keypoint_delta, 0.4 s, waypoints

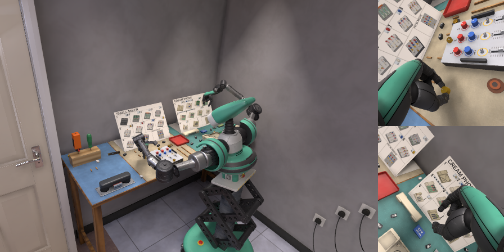R 211 774 1935, -2 100 0, -88 -2 47, 13, tips 15 28 124, 15 67 126, 7 44 74, -10 40 66, -21 39 59. L -223 1005 1470, -1 100 0, -9 0 -100, 4, tips 15 -34 124, 16 -61 125, 6 -44 68, -10 -40 60, -21 -40 55. Base. Camera 1065, 4 45 89, 100 -8 0

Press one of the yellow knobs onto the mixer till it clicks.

R500500500t500501500i500500500m500499500r500500500l500500500 L593482523502500504500500496t501492498i501507498m500500495r500499497l500498497 B500500500
